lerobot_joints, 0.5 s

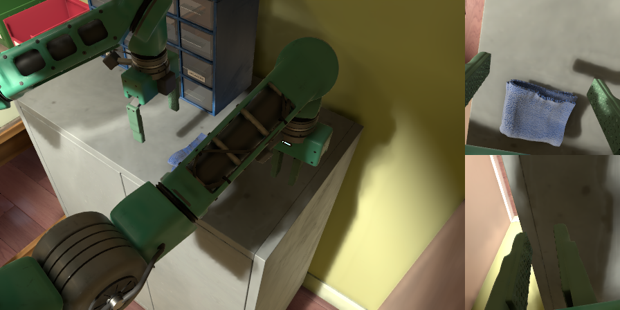R joints 11 3 64 45 120 147 105, 526 -334 998, 0 0 -100, -8 100 0, 24. L joints -29 14 62 30 129 135 73, 506 -42 989, 0 0 -100, 100 8 0, 104. Torso joints 417. Base. Camera 75 -512 1573, 57 37 -74, 58 -81 5
{"right_j1.pos": 10.5, "right_j2.pos": 3.2, "right_j3.pos": 64.4, "right_j4.pos": 44.8, "right_j5.pos": 120.2, "right_j6.pos": 147.3, "right_j7.pos": 105.1, "right_grip.pos": 23, "left_j1.pos": -28.9, "left_j2.pos": 14.1, "left_j3.pos": 62.4, "left_j4.pos": 29.9, "left_j5.pos": 129.2, "left_j6.pos": 135.3, "left_j7.pos": 72.6, "left_grip.pos": 100, "t1.pos": 417.4, "forward.pos": 0.0, "left.pos": 0.0, "turn_left.pos": 0.0}

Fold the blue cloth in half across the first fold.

{"done": true}
